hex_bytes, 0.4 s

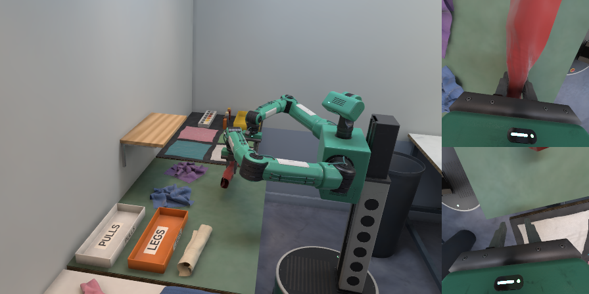R 211 839 1904, -1 100 -1, -97 -1 22, 40. L 94 849 1668, 0 100 1, 97 0 -22, 27. Base. Camera 1754, 2 39 92, 100 -5 0

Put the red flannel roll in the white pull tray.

803804801800800800A2C7FD800800800800800CA080C8D37D2
